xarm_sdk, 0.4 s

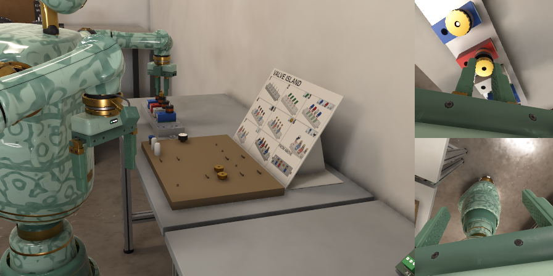R 311 -340 182, 0 0 -100, -50 -86 0, 110. L 254 655 90, 0 0 -100, 94 -34 0, 24. Base. Camera 531 -1057 520, -5 94 -34, 100 6 3
right.set_servo_cartesian([310.9, -340.3, 182.1, -179.9, -0.1, -30.3])
right.set_gripper_position(850)
left.set_servo_cartesian([254.4, 655.4, 90.3, -180.0, 0.2, 70.3])
left.set_gripper_position(186)
base.move(0.0, 0.0, 0.0)

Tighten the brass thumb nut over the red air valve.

right.set_servo_cartesian([310.9, -340.5, 181.9, -179.9, 0.0, -30.3])
left.set_servo_cartesian([254.6, 656.9, 91.9, -180.0, -0.1, 16.6])
left.set_gripper_position(0)
base.move(0.0, 0.2, 0.0)
